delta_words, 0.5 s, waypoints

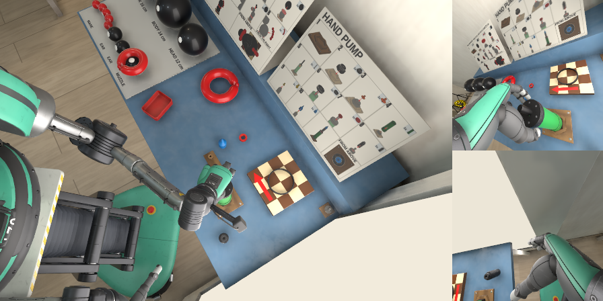R -165 818 -111, 57 65 50, 13 53 -84, 96, tips 15 -12 123, 21 106 124, 4 106 125, -13 107 122, -28 104 102. L -13 815 153, 0 100 0, -42 0 -91, 63, tips 15 -7 124, 24 -86 125, 6 -85 125, -10 -40 66, -21 -39 59. Camera 1759, 0 95 31, 100 0 0

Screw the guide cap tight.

R right 0t500500500 L right 0 ccw 1 close 12t500495500i500506500m500505500r500500500l500500500
